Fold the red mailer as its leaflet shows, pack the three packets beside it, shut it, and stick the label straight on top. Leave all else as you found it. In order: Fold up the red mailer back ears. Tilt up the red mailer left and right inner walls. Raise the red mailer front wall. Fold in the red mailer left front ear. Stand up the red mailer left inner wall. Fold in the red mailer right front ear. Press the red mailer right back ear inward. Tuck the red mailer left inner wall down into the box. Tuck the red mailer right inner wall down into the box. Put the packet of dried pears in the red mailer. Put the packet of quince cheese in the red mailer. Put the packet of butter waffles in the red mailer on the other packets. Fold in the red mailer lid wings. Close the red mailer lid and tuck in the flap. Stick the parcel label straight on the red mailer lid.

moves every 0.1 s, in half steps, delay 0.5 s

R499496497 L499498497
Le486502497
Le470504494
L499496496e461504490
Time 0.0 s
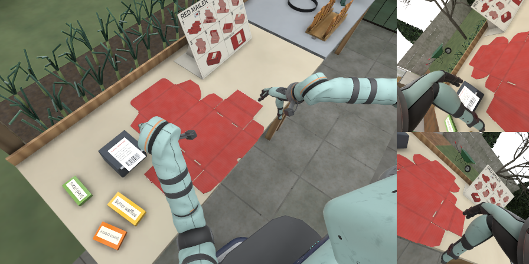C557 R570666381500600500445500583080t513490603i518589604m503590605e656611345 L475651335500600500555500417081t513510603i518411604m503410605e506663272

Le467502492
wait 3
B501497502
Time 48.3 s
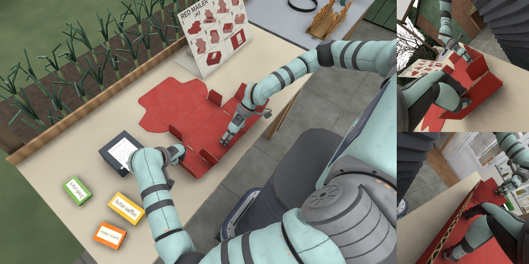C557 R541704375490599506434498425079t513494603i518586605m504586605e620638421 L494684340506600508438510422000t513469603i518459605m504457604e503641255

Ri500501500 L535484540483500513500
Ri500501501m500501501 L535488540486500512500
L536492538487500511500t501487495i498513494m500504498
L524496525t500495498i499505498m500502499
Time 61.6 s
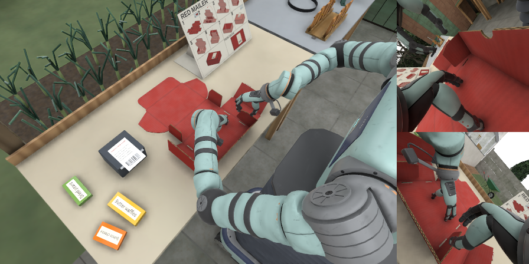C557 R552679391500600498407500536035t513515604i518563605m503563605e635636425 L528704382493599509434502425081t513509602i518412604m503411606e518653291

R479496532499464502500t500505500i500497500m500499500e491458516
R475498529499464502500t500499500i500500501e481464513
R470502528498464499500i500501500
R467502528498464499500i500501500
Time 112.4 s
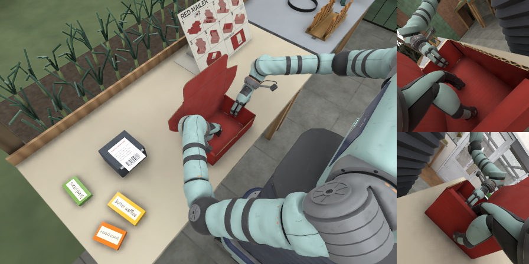C557 R549699402485598485434479428027t513523603i518562605m504563605e639646418 L521704371500600500431500428052t513489604i518425605m504424605e512651285

R500502500495500504500t500504500
R500506500494500505500t500504500
R502506501494500505500t500503500
R502506501494500505500t500503500
R500504500495500504500
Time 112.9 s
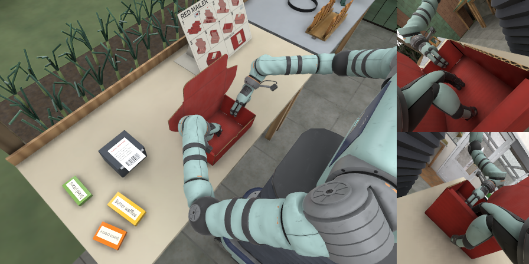C557 R549699402485598485434479428031t513520604i517564605m504564606e639646418 L521704371500600500431500428052t513489604i518425605m504424605e512651285

R500504500498500503500t500502500
R500504500498500503500t500503500
hold
Rt500503500
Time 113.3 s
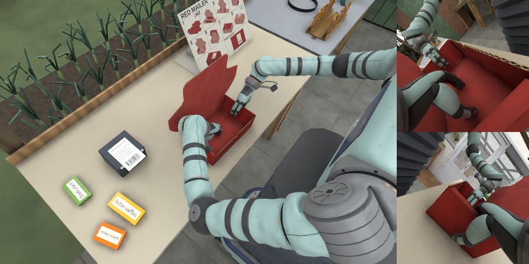C557 R550700402481596479435472429026t513525604i517565605m504564605e640648416 L521704371500600500431500428052t513489604i518425605m504424605e512651285

Rt500503500
hold
Rt500503500
hold
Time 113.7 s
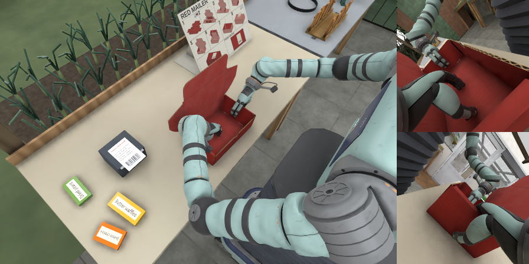C557 R550700402479595477436469430024t513527604i517565605m504564605e640649415 L521704371500600500431500428052t513489604i518425605m504424605e512651285

R497498500t500503500
R496496499t501508497i500493499m500496499
R496496499t502520491i500485497m500492498
R497496498t504530482i500478494m500488496
Ri499483495m500491497
Rt504531482i499486496m500494499
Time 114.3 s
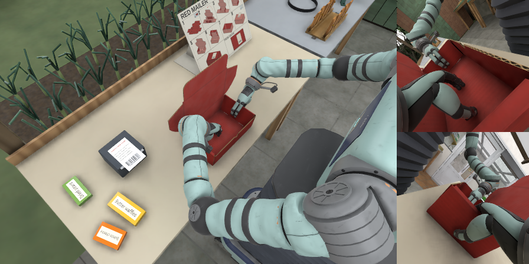C557 R550700402479595477436469430021t513531605i517565605m504564605e640649415 L521704371500600500431500428052t513489604i518425605m504424605e512651285

Rt504531482i499491498m500498501
hold
Rt504531481
R498502499
